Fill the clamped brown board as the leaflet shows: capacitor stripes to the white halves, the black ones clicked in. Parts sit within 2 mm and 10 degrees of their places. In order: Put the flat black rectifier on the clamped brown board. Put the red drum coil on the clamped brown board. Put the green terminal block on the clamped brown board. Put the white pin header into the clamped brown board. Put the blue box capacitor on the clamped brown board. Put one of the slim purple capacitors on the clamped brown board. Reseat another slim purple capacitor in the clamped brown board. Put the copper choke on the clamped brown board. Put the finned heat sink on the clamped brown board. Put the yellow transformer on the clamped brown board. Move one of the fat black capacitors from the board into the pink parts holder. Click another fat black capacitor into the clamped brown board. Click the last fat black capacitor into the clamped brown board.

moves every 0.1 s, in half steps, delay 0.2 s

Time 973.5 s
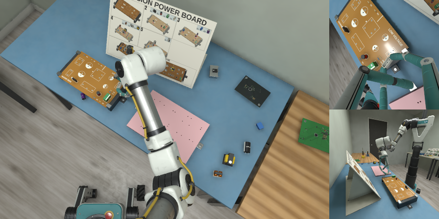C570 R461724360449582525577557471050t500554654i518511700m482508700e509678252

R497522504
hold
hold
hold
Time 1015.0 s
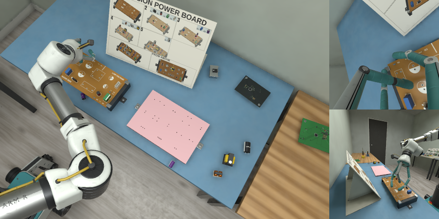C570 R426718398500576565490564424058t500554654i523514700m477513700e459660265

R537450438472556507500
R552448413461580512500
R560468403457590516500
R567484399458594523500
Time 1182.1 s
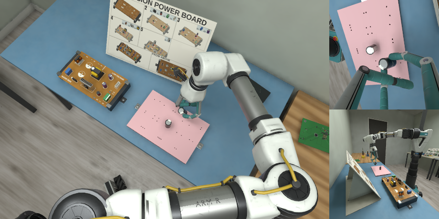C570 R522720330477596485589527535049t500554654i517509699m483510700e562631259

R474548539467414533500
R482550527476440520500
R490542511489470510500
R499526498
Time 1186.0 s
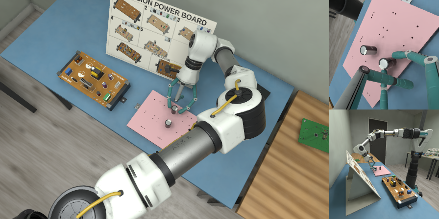C570 R518734335472581448544559568058t500554654i523513699m477513700e547630294

R492404488536478483500
R493424486555466476500
R495460485569458473500
R496504487571458477500
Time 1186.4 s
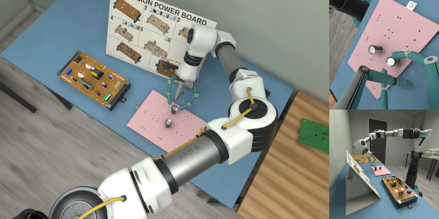C570 R518722335481589458541546578059t500554654i523513699m477513700e555630280

R497534488566462484500
R496532491542474491500
R496518495521486497500
R497504499
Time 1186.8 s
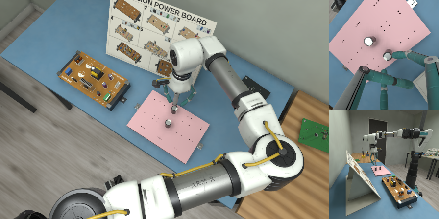C570 R519724336499600495523505597059t500554654i523513699m477513700e561630262

hold
hold
Rt500491512
Rt500482519
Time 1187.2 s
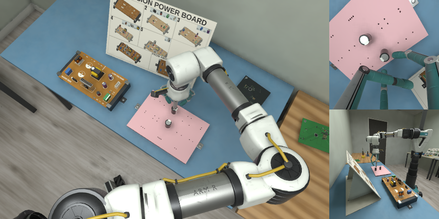C570 R519725336500600500519500598059t500554654i523513699m477513700e561630260

Rt500482519
Rt500480517
Rt500478516
Rt500477515
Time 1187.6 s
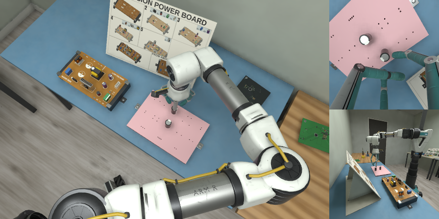C570 R519725336500600500520500598046t500535674i523513699m477513700e561630260

Rt500476513
Rt500477510
Rt500479506
Rt500482503
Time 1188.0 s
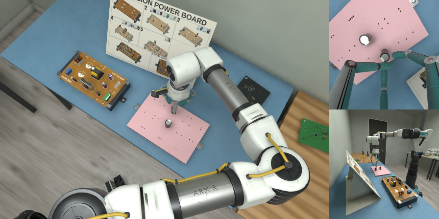C570 R519725336500600500520500598026t500505694i523513699m477513700e561630260

Rt500483502
Rt500485502
hold
R498500496t500483495i511507493m489507493
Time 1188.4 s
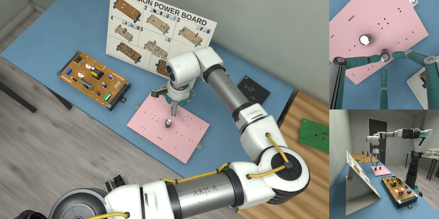C570 R519725336500600500520500598036t500480699i523513699m477513700e561630261

R498520496t500492478i506504478m494504478
R498540496t500499469i501501470m499501470e500508509
R499544498t500507476i495497477m505497477
R499536498t500503496i502501500m498501500
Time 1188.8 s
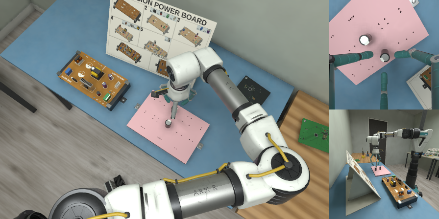C570 R518727336500600500520500598053t500466685i528516684m472516685e561630261

Rt500502499i498499498m502499498
R498508496t500500498i500500497m500500497
Rt500502495i497499493m502498493
Rt500502498i499499498m501499498
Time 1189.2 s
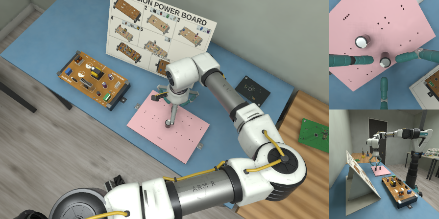C570 R519733336500600500520500598045t500472671i525514672m475515672e561631263

Ri498499499m502499499
Rt500504498i495497498m506497497
Rt500503500i497498500m503498500
Rt500504501i496498501m504498501
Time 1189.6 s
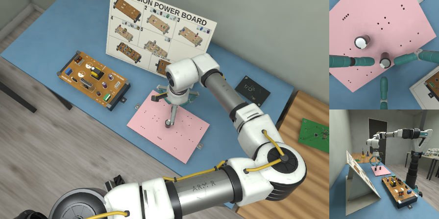C570 R519734336500600500520500598038t500475667i522513667m478513667e561631263

Rt500503501i497498501m503498501
Rt500505500i496498500m504498500
Rt500505500i496498500m504498500
Rt500505500i496498500m504498500
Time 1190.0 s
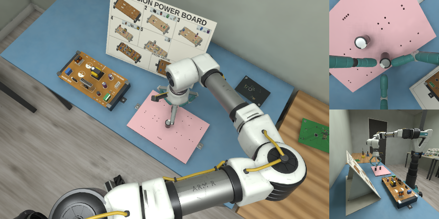C570 R519733336500600500520500598028t500479667i518510667m482510667e561631263

Rt500505500i496498500m504498500
Rt500505500i496498500m504497500
Rt500505500i496498500m504498500
Rt500505500i496497500m504498500
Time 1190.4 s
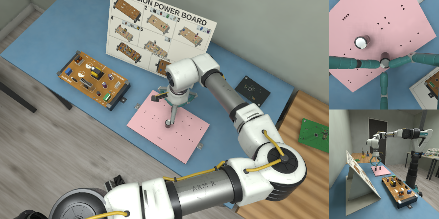C570 R519733336500600500520500598016t500486667i513508667m487507667e561631263

Rt500505500i496497500m504498500
Rt500505500i496497500m504497500
Rt500505500i496498500m504497500
Rt500505500i496498500m504498500
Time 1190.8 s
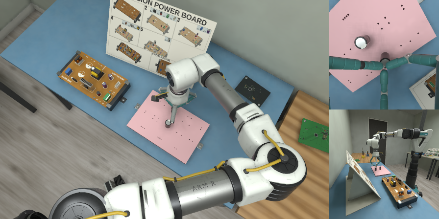C570 R519733336500600500520500598004t500493667i508504667m492505667e561631263

Ri496498500m504498500
Rt500502498i497498498m503498498
Rt500503497i496497497m504497497
hold
Rt500504498i496498498
hold
R499494498
R499486498
R499474498
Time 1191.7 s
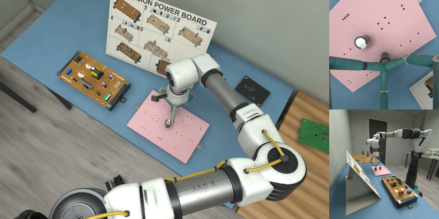C570 R519733336500600500520500598000t500496667i506503668m495503668e561631263

R499458498
R498454496
R498466496
Rt500503498m504498498
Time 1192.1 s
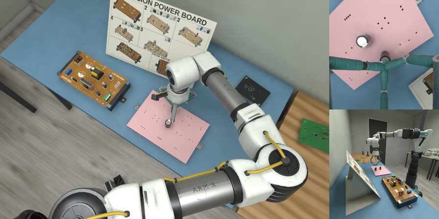C570 R519729336500600500520500598000t500496667i506503668m495503668e561630261

R499494498
Ri497499498
hold
hold
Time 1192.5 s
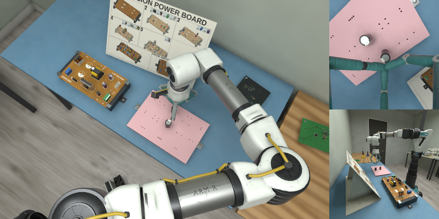C570 R519726335500600500520500598000t500496667i506503668m495504668e561630260

Rm503498498
R497498499
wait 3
Rt500500501i498499501m502499501
R497496499t500486515i511507516m489506516
Rt500452531i539523531m461522531
Rt500427530i564537530m435537530
